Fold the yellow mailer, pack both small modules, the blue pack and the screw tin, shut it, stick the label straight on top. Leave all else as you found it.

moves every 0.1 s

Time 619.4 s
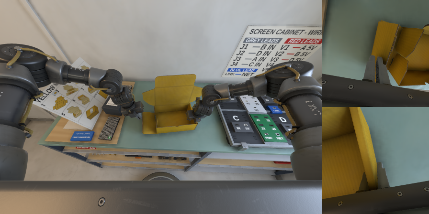C552 R553660348497596529599500511010e606558323 L470641338522597509597477510012e400546324 E500552

L528486507506500505500e535483511
L532488507506500507527e547482513
L533492507505499508500e554485512
L534498507504499508518e556489509
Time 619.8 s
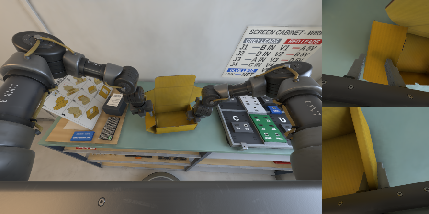C552 R553661348497596529599500511010e605558323 L482636340513598517598485509053e416540328 E500552

R502518506 L532504507504499509500e556496507
L529508506503499510515e557500504
L525510506502498510500
L521513505500498508492
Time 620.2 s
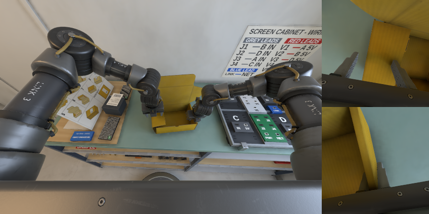C552 R553660348497596528599500511010e605558323 L492638341501598521599497511075e438539330 E500552

L519517505499499505500
L517521505499500502479
L511524504
L505524504500500500483
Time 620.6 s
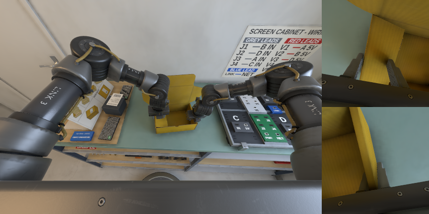C552 R553660348497596528599500511010e605558323 L497644342498598521599500512054e448544330 E500552

L499524503
L500524502500501499483
L497523502
L500519503499500499484
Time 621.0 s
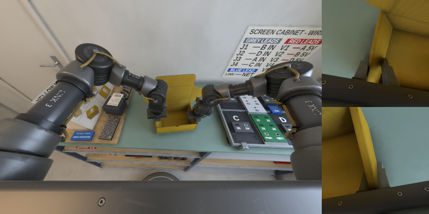C552 R553660348497596528599499511010e606558324 L494651342497598522599501512024e448549331 E500552

R502518506 L498518502
L499517503500500499500
L500518504507501501500
L499517505513500502485
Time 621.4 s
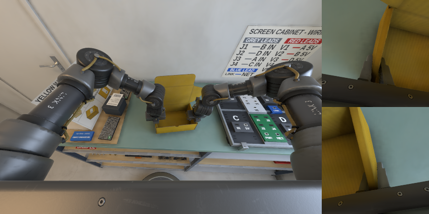C552 R553660348497596528599500511010e605558323 L492655342497596527599500512011e446552331 E500552

R502518506 L499513505511500502500
R501518506
hold
hold
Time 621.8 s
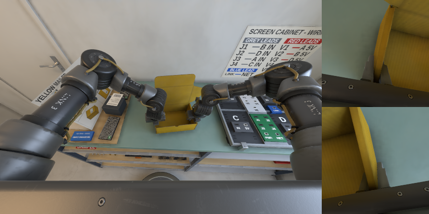C552 R553660349497596528599499511010e605558324 L492656342496594534599500512008e448553331 E500552

hold
L502512504500500500509
L502515504
L502516504
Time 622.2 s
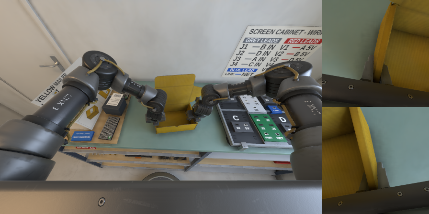C552 R553660349497596528599499511010e605558324 L492657342495594534599500512009e449554331 E500552

L501513504500501500509
L501512503
L501513504500500500509
L501515504
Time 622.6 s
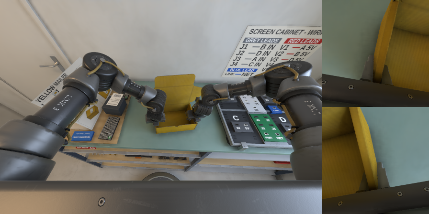C552 R553660349497596528599499511010e605558324 L492658342496595532599500512010e448555331 E500552

L501515505
L501515505
R502519506 L501515506503501500509
L501516506
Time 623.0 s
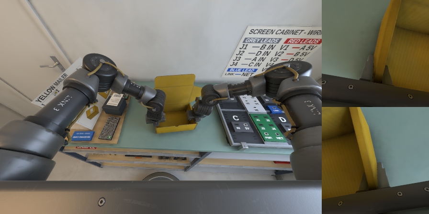C552 R553660349497596528599499511010e605558324 L492659342496595530599500512011e448556331 E500552

L501516506
L501516506
L501516507
hold
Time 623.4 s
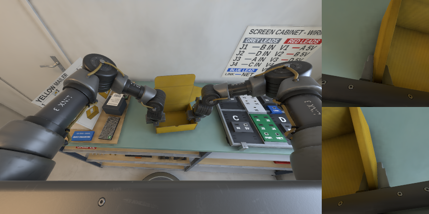C552 R553660349497596528599499511010e605558324 L492660342496596529599500512011e448557331 E500552

hold
L501517507
hold
hold
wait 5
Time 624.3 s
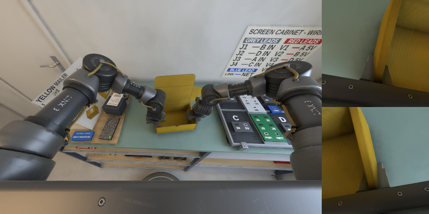C552 R553660349497596528599499511010e605558324 L492660342496596529599500512011e448557331 E500552

R502512506507500502520 L501510507506501501519
R502502506507500502524 L501501507506501501522
R502478502 L501479503
R504453496506499501521e511464496 L500456498505501500535
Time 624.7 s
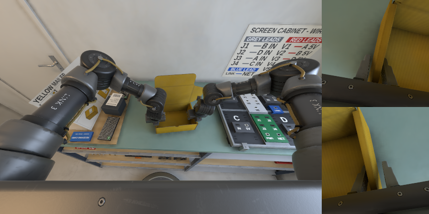C552 R553655346496595531599500511037e606555320 L492654339496595531599500512031e447554328 E500552

R513437487501499500500 L490444490501503500500
R525438479496500499505 L475448487497506500523
R539450476491500498500 L457468488493509500500e447468498
R551460477486500498504 L445486493491510499513
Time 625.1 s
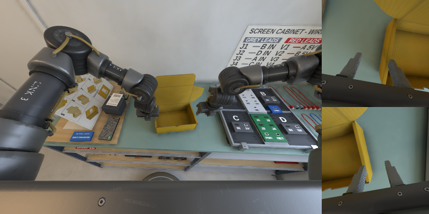C552 R564632340497597525599500512047e616537316 L481637336499596527600500503069e436538330 E500552

R558466476483500498500 L437500494491509500500
R558467475483500498503 L435505493493506500509
R551469476486500498500e530480465 L435508490496504500500
R541474479488500498500e521484473 L435509490498502500507
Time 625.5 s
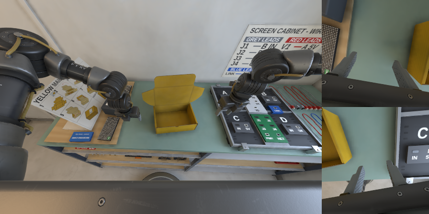C552 R585620330499600505599500512050e632529299 L455639333501598519600500495088e406538324 E500552

R524485487e512491484 L437510491498501500500
R511495495 L437512493498501500506
R502500500498500500500 L441512494
L445510493500500501504e445517463
